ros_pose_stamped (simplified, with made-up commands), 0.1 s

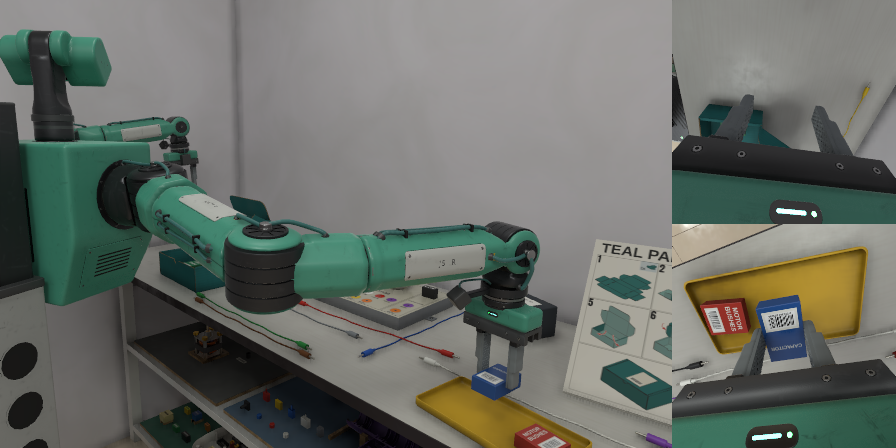R 130 -873 871, 1 0 -100, 49 87 0, 44. L 762 285 1045, 8 -3 -100, 92 -38 9, 68. Base. Camera -639 -919 1254, 90 39 -19, 40 -92 1
right_pose: {position: {x: 0.1298, y: -0.8729, z: 0.8709}, orientation: {x: 0.255, y: 0.967, z: 0.000, w: 0.005}}
right_gripper: {position: 0.0439}
left_pose: {position: {x: 0.7618, y: 0.2846, z: 1.0447}, orientation: {x: 0.831, y: 0.555, z: 0.028, w: 0.034}}
left_gripper: {position: 0.0682}
base: {forward: 0.0000, left: 0.0000, turn_left: 0.000}

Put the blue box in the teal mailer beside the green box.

right_pose: {position: {x: 0.1491, y: -0.8416, z: 0.8935}, orientation: {x: 0.255, y: 0.967, z: 0.000, w: 0.004}}
right_gripper: {position: 0.0415}
left_pose: {position: {x: 0.7620, y: 0.2844, z: 1.0446}, orientation: {x: 0.831, y: 0.555, z: 0.028, w: 0.034}}
base: {forward: 0.0000, left: 0.0001, turn_left: 0.000}
